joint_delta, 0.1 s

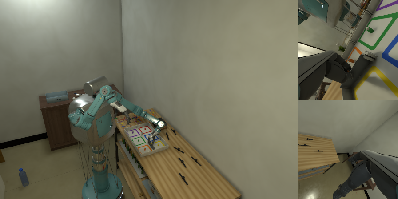R joints 115 31 -50 71 66 -115 30, 505 -258 639, 0 0 -100, 100 0 0, 96, tips 15 -12 123, 21 106 124, 4 106 125. L joints 51 27 -43 35 95 -90 -140, 485 258 48, 21 -29 -93, 57 81 -12, 0, tips 15 -40 124, 21 -53 125, 2 -54 125. Torso joints 447. Base. Camera 1213 -1214 1406, -41 79 -46, 88 48 3

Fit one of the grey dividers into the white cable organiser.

R500500500499500500500500 L500499500498500502499500t500500500i500499500m500498500 B500500500
